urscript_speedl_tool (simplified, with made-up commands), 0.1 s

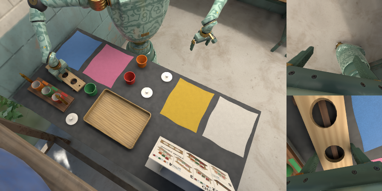R -576 1013 588, 0 100 0, 59 0 80, 79. L 372 949 775, 0 100 0, -93 0 -36, 110. Base. Camera 1035, -2 92 39, 100 2 0

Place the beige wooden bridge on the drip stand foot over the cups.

right: speedl(in_tool([0.000, 0.000, -0.037, 0.00, 0.00, 0.00]), a=5)
right: rq_move(89)
left: speedl(in_tool([0.000, 0.000, 0.000, 0.00, 0.00, 0.00]), a=5)
left: rq_move(0)
set_base([0.000, 0.000, 0.00])
